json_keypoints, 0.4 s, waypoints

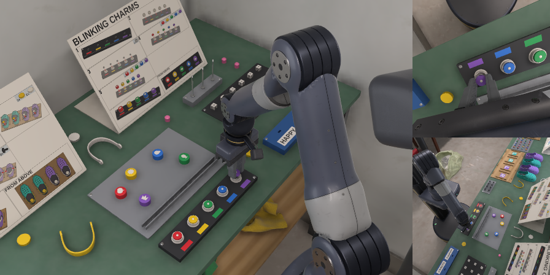R 436 -176 846, -1 0 -100, 9 100 0, 20. Base. Camera -52 570 1874, 43 -55 -71, -79 -62 0
{"arm": {"points": [437.2, -176.4, 966.4, 433.8, -196.3, 846.4, 437.4, -156.1, 846.4]}, "base": [0.0, 0.0, 0.000]}

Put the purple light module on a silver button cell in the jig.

{"arm": {"points": [437.6, -176.9, 957.9, 434.4, -193.8, 837.9, 437.5, -159.5, 837.9]}, "base": [0.0, -0.3, 0.000]}
